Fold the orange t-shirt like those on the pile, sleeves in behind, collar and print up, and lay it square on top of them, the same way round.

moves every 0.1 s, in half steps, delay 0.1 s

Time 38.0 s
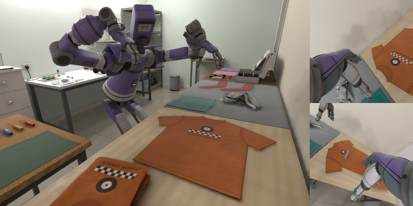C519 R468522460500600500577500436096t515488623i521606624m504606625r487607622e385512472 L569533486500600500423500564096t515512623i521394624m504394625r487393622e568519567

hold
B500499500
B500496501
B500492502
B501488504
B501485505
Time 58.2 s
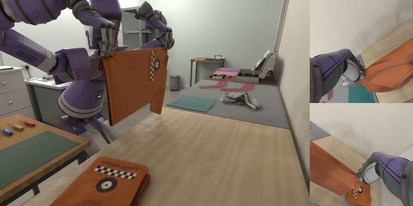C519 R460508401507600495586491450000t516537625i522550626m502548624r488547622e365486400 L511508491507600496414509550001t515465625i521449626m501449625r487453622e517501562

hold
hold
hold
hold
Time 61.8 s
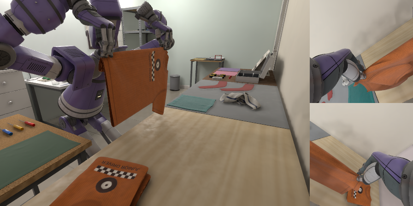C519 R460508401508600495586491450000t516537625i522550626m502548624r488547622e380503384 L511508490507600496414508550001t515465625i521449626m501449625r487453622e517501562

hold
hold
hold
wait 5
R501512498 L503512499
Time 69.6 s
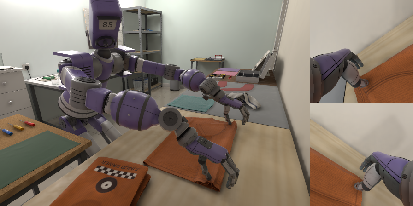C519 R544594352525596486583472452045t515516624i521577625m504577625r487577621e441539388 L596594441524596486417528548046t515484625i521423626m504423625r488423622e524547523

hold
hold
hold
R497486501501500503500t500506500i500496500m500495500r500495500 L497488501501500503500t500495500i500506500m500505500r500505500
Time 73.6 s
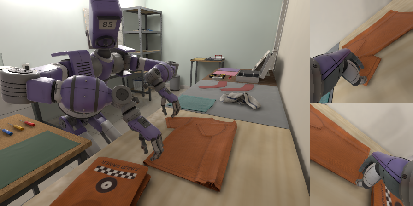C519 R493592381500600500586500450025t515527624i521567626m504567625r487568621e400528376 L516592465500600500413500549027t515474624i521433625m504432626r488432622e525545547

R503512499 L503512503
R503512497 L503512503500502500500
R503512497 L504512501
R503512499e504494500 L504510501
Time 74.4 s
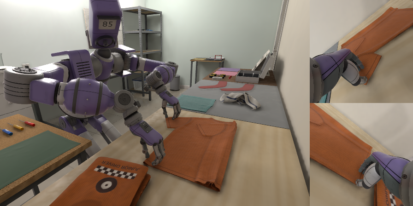C519 R495596380500600500587500450025t515527624i521567626m504567625r487568621e402528376 L517596466500600500414500550027t515474624i521433625m504432626r488432622e524547549

L500502500
hold
hold
hold
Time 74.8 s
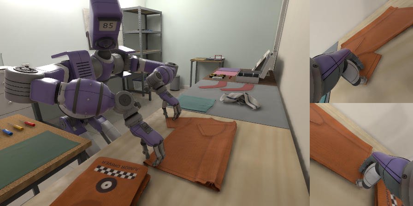C519 R495596380500600500587500450025t515527624i521567626m504567625r487568621e402527376 L518597466500600500414500550027t515474624i521433625m504432626r488432622e524548549

hold
R500502500
R500504500 L500504500
R500506500 L500506500
R500508500 L500506500
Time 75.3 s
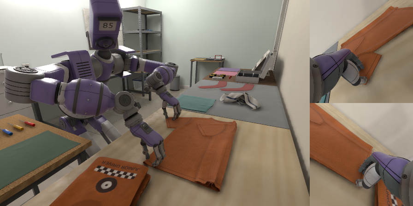C519 R495597380500600500587500450025t515527624i521567626m504567625r487568621e403527376 L518597466500600500414500550027t515474624i521433625m504432626r488432622e524548549

R500508500 L500506500
R500506500 L500508500
R500506500 L500508500
R500508500 L500508500
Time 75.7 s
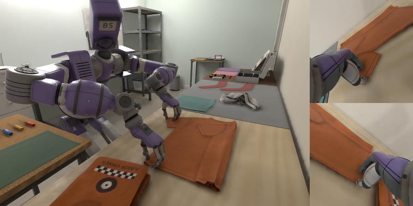C519 R495598380500600500587500450025t515527624i521567626m504567625r487568621e403528376 L518598466500600500414500550027t515474624i521433625m504433625r488432622e524549549

hold
Ri500501500 Lt500499500
hold
Ri501502500
hold
Rt500502500i500498500m500498500r500497500 Lt500497500i500503500m500504500r500504500
R503508499t500504500i500496500m500496500r500495500 L503508499t500495500i500504500m500505500r500505500
R503508497 L503506497i500505500m500505500r500505500
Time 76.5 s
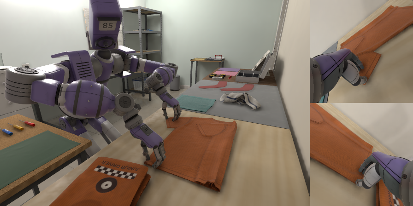C519 R495598380500600499587499450023t515527624i521566625m504566625r487567621e403528376 L518598466500600500414500550024t515473624i521434625m504435625r488434622e524549549

R503508497t500503500i500496500m500496500r500495500 L505506498t500495500i500505500m500505500r500505500
R505508498t500503500i500496500m500496500r500495500 L505506498t500496500i500505500m500505500r500505500
R505508498t500503500i500496500r500495500 L505506498t500496500i500505500m500505500r500506500
R503508497t500503500i500496500m500496500r500495500 L505506498t500495500i500505500m500505500r500506500
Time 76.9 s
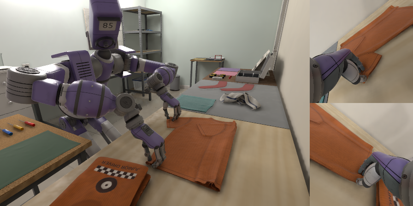C519 R496598379500600499587500450014t515531624i521560625m504561625r487560621e404528376 L519598465500600500414500550013t515469624i521440625m504441625r488441622e524548549

R503508497t500504500i500496500r500495500 L506506496t500495500i500505500m500505500r500506500
R505508498t500504500i500496500m500496500r500495500 L506506496t500495500i500505500m500505500r500506500
R506508496t500504500i500496500r500495500 L505506498t500494500i500505500m500505500r500506500
Rt500504500i500496500m500497501r500495500 L505506498t500494500i500505500m500505500r500506500
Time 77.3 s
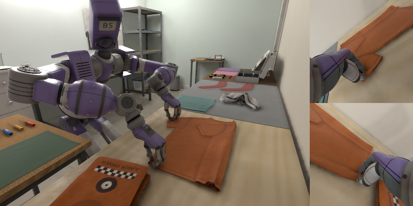C519 R497598379500600499587500450006t515534624i521555625m504556624r487554622e405527376 L520598464500600500414500550003t515464625i521447626m504447626r487449622e524548549

R501508498t500505500i500496501m500497501r500495500 Lt500494500i500506499m500506500
R501508498t500505500i500496500m500496501r500495500 L503508499t500495499i500503499m500502499
Rt500506500i500494499m500495500 L502508501t502479493i499511496m501506497
Rt500502500m500494500 Lt504465484i498519491m501510494
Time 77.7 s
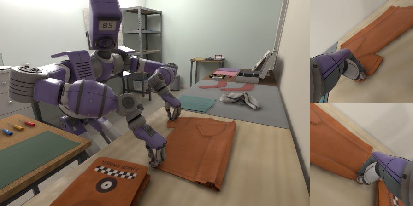C519 R498598379500600500587500450001t515536625i521552626m504552626r487548622e406527376 L520598464500600500414500550000t514463626i521450626m504451626r487453622e524548548

Rt501512497i499494498m500497499 Lt506457477i497524488m501512493
Rt502527489i498485494m501493496 Li497524488m502511494
Rt505540480i497478489m501490493
Rt506542478i498475488m501489494
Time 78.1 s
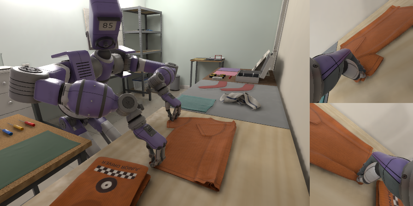C519 R498598379500600500587500450000t514537625i519551626m504550625r487547622e406527376 L520598464500600500414500550000t515460625i522449626m503452625r487453622e524548549

hold
hold
Rt506541478m503489494
L502504501502500501500
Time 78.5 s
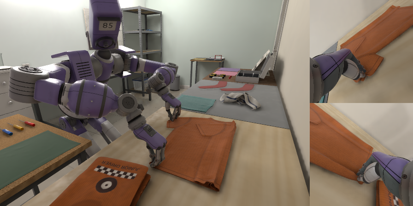C519 R498598379500600500587500450000t514539625i522550625m502549625r487547622e406527376 L520598464500600500414500550000t514460625i522449626m502452625r487454622e524548548

R498504499 L503496499
R498500499501500503500m502488494 L505482498
R501494498503500503500 L508470497501500503500
R503488499 L509462495
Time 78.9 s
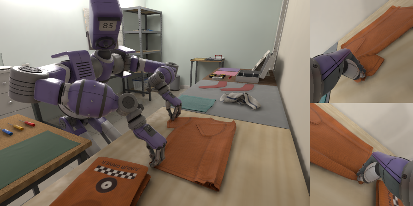C519 R498598379499600501587502450000t514539625i522549625m502549625r487547622e406527376 L521595464499600501414499550000t514459625i522449626m502452625r487454622e525546548

R503484497501500503500i496476487 L514458492501500503500
R503482497501500503500 L516454491503500503500
R506482496503500503500 L522454487503500503500
R510482495503500503500 L528452483501500503500
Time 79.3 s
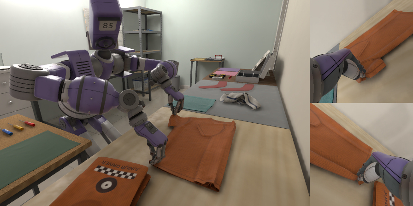C519 R498594378497600502587504450000t513540625i522550626m502549625r487547622e407525377 L524586462497600502414496550000t514459625i522449626m502452625r487454622e526541546

R511482494503500503500 L531456480501500503500
R511484494 L537458478503500503500
R511486494501500503500 L542462476503500503500
R514488492500500504500 L544468474501500503500
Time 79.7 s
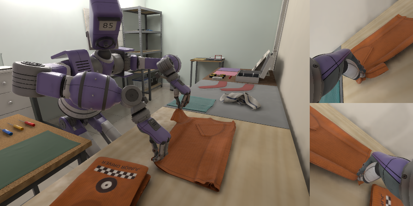C519 R501591377495600503587506450000t513540625i522550626m502549625r487547622e409523377 L532577458494600504414493550000t514459625i522449626m502452625r487454622e527537542

R514488492502500505500 L547474473501500503500
R514490491 L545480473501500503500
R512494492501500503500 L543484474
R511496494501500503500 L539490477501500503500
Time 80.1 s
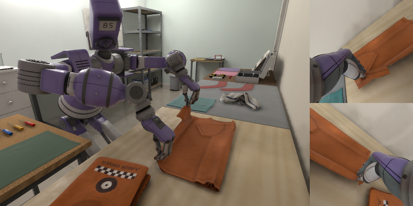C519 R503589375492600505586509451000t513540625i522550626m502549625r487547622e412522377 L540573453492600505414491550000t514459625i522449626m502452625r487454622e527534539

R511496494 L536494480
R509498495 L528496483
R503500497 L517498489
R501500498502500501500
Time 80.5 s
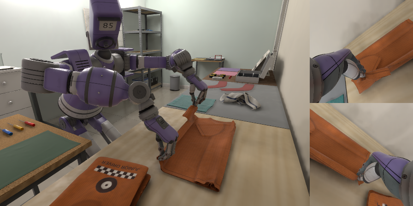C519 R505588374491599505586510451000t513540625i522550626m502549625r487547622e415521378 L547571449491599506414489550000t514459625i522449626m502452625r487454622e527533533

R500500500
hold
hold
hold
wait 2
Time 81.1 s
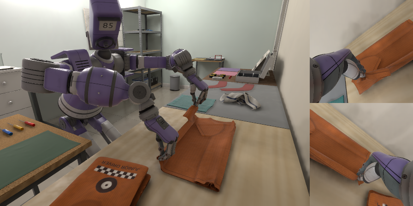C519 R505588374491599506586511451000t513540625i522550626m502549625r487547622e415521378 L547571449491599505414490550000t514459625i522449626m502452625r487454622e527533533

R505500498499500502500 L513500494501500503500
R510500495 L527502487
R514500492501502503500 L536504480501500503500
R514500492501502503500 L537506476
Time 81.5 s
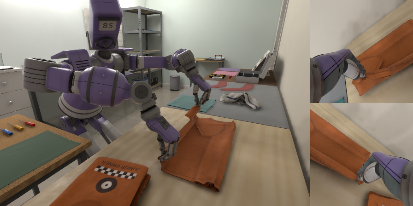C519 R506588374490599506586512451000t513540625i522550626m502549625r487547622e416521378 L551572447490599506414488550000t514459625i522449626m502452625r487454622e527533532

R514500492 L540508475501498503500
R516502493501500503500 L542512476
R514504492 L541518477501500503500
R514506492501500503500 L541524477501500503500
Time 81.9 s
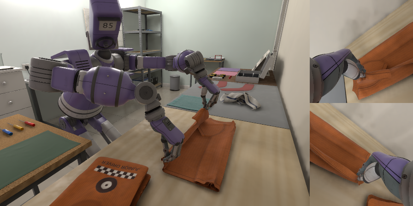C519 R510589372488599507585514450000t513540625i522550626m502549625r487547622e421521379 L560574441487599507414486549000t514459625i522449626m502452625r487454622e525533523

R512508492501500503500 L537528476501500503500
R512508492500500504500 L535532477501500503500
R511510494502500505500 L531536480502500501500
R510512495 L530540484502500501500
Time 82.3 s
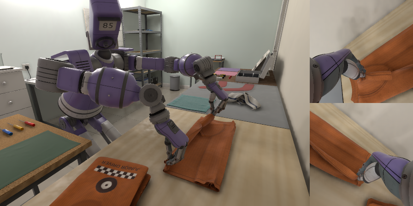C519 R512590371485599508585517450000t513540625i522550626m502549625r487547622e425522381 L568581437485598508415483549000t514459625i522449626m502452625r487454622e523535514

R508512497501500503500 L525542486501500503500
R506512496501500503500 L517540489501500503500
R503512497501500503500 L512538492501500503500
R503510499501500503500 L509534495502500501500
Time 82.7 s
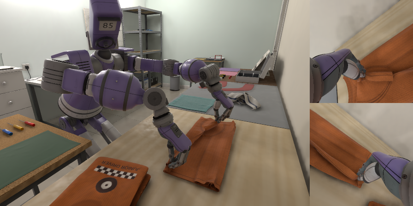C519 R513593370483598509585519450000t513540625i522550626m502549625r487547622e428523381 L572589435483598510415480549000t514459625i522449626m502452625r487454622e520538507

R503508499 L506530496502500501500
R501508498502500501500 L503526499
R501506498502500501500 L502516501
R500502500
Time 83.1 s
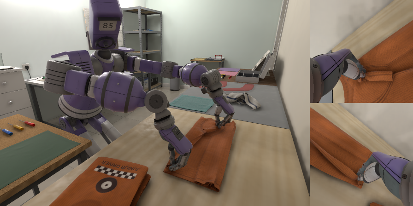C519 R514595370482598510584521451000t513540625i522550626m502549625r487547622e429524382 L572594434482598511415479549000t514459625i522449626m502452625r487454622e519540504

hold
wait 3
Rt507539479i496477488r500501500 Lt506462479r500499500
Rt505526487i498487493m503496496r500506501 Lt504475488i498513494m502503497r499494500
Rt503503497i499504499m501508499r499513501 Lt502498497i499495500m501491500r499483502
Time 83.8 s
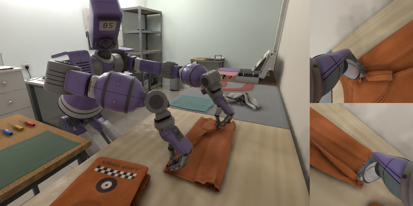C519 R514594370482598510584521451000t513540625i522550626m502549626r487547622e429524382 L572594434482598511415479549000t514459625i522449626m502452625r487453622e519540504

Rt501488500i498515500m502513500r500515500 Lt501513500i499491499m501483501r499482500
Rt501484500i497517500m501514500r501514499 Lt501517500i499486499m501483500r501488499
Rt501484501i498514500m501512501 Lt501516501i500486499r501494499
Rt500494500i499505500m500505500r500505500 Lt500506500i500493500m501496500
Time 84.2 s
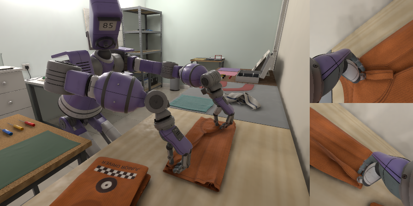C519 R514594370482598510584521451020t515529624i521565625m504564625r487564622e429524382 L572594434482598511415479549020t515471624i521437625m504435625r487435622e519540504

hold
Rt500501500i500498500 L501500498t500499500
R505500498497500497500 L504500495498500495500i500501500m500501500
R511500494495500491500 L507500492494500489500
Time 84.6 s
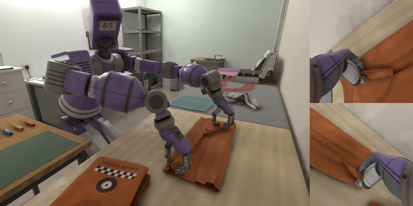C519 R514594370482598510584521451026t515526624i521568625m504567625r487567622e429524382 L573594434482598511415479549027t515474624i521433625m504433625r487433622e519540504

R514502492494500489500 L512500492492500486500
R512502492495500490500 L512500492491500486500
R512502492495500490500e494510498 L508500490491500486500
R512502492494500489500e494508498 L509500493492500486500
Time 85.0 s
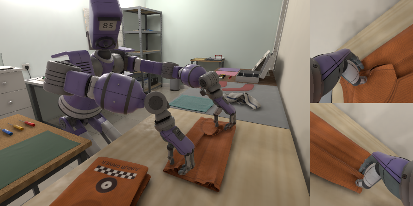C519 R517595368489599506586513450025t515526624i521567625m504567625r487567622e428525381 L575594432492600505414491550025t515473624i521433625m504433625r487433622e520541508

R514502492494500489500e496508499 L510498491492500488500
R514502492493498491500 L510502491492500488500
R516500493495500491500 L510500491492500488500
R516498491495500491500 L512498492494500489500
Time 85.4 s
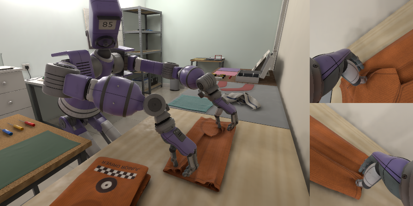C519 R520595366496600502587504450025t515526624i521567625m504567625r487567622e428526381 L578594430502600499413502550025t515473624i521433625m504433625r487433622e521542510

R517500489495500491500 L513498490494500489500
R517500489495500491500 L513500490494500489500
R519500490497500492500 L511500489495500491500
R517500489497500492500 L513500490495500491500
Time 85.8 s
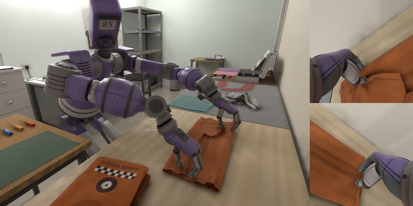C519 R523595364502600499587498450025t515526624i521567625m504567625r487567622e429526382 L580594428508600495414510550025t515473624i521433625m504433625r487433622e521543510

R517500489497500492500 L511500489495500491500
R514500491494500493500 L510500491495500491500
R514500492496500494500 L511498494495500491500
R511496494496500494500 L511496494495500491500
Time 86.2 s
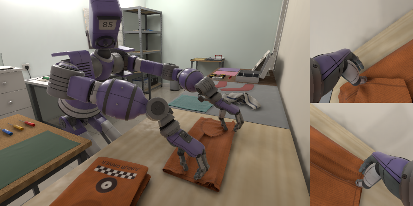C519 R527595362507600495586491450025t515526624i521567625m504567625r487567622e431527382 L583594426515598491415517549025t515473624i521433625m504433625r487433622e520544509

R509488495498500495500 L511490494496500494500
R506480496497500497500 L509484493498500495500
R506472496499500497500 L509474495498500495500
R506466496499500497500 L507470494
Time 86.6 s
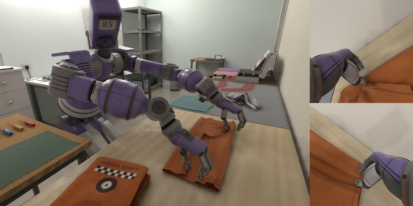C519 R529593361510599494586488450025t515526624i521567625m504567625r487567622e431527382 L585592425519598489415522549025t515473624i521433625m504433625r487433622e520543509

R506460496499500497500e496490499 L508464497497500497500
R503462497499500497500 L506466496497500497500
R500478500 L504480500
R500492500
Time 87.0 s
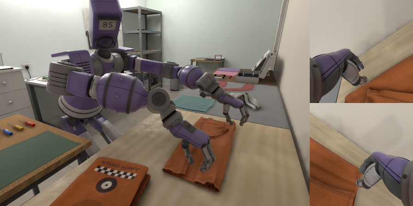C519 R530584360512599493586486450025t515526624i521567625m504567625r487567622e430524382 L587584424522597487416525548025t515473624i521433625m504433625r487433622e520540509

R500500500
hold
R499496502t500496500i500504500m500504500r500504500 L499496502t500504500i500496500m500495500r500495500
R491482507t500495500i500506500m500505500r500505500 L493480512t500505500i500494500m500494500r500494500
